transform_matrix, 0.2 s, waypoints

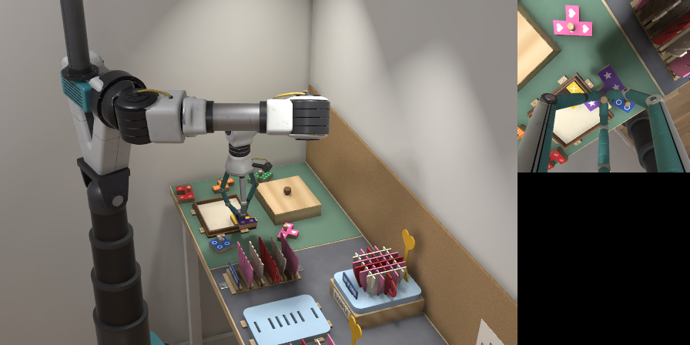R 350 -135 96, 0 0 -100, -100 -10 0, 8, tips 0 -10 198, 9 5 199, -9 5 199. Base. Camera -688 -1647 1375, 50 69 -53, 81 -59 0
matrix: 0.099 -0.995 -0.002 0.350 -0.995 -0.099 0.002 -0.135 -0.002 0.001 -1.000 0.096; gripper: 0.008; thumb: 0.000 -0.010 0.198; index: 0.009 0.005 0.199; middle: -0.009 0.005 0.199
base: 0.000 0.000 0.000

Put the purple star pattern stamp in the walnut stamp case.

matrix: 0.503 -0.864 -0.003 0.344 -0.864 -0.503 0.002 -0.117 -0.004 0.002 -1.000 0.096; gripper: 0.000; thumb: 0.000 -0.001 0.195; index: -0.003 -0.002 0.194; middle: 0.003 -0.001 0.194
